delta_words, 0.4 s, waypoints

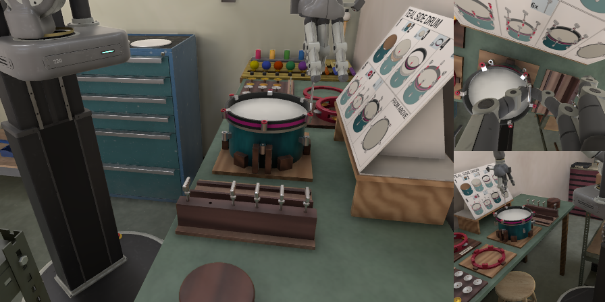R 207 202 796, 1 99 -10, 6 -10 -99, 2, tips 0 -14 175, 30 102 174, 0 11 177, -30 105 172. Base. Camera 468, -1 47 88, 100 2 0

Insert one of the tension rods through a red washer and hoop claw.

R down 11 near 1 tipaway 0 close 2t500513494i500506496m500480490r500500500 B500500500
